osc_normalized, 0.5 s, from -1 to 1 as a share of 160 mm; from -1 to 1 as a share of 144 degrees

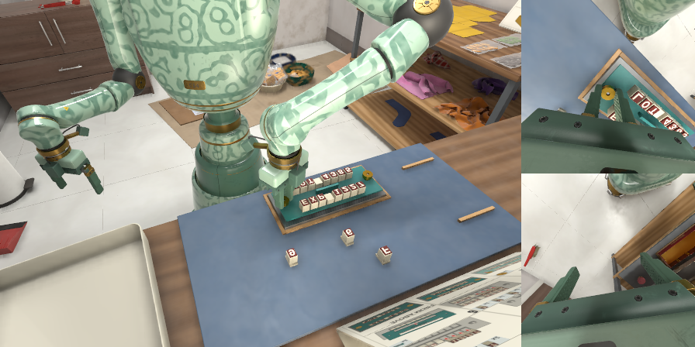R 365 -303 2, 0 0 -100, 0 100 0, 110. L 360 271 54, -1 0 -100, -87 50 0, 23. Base. Camera 829 348 585, -70 -19 -69, -22 97 -5

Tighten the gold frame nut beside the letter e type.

[0.000, 0.000, 0.000, 0.000, 0.000, 0.000, -1.00, 0.000, -0.004, 0.036, 0.000, -0.001, -0.001, 0.38, 0.000, 0.000, 0.000]
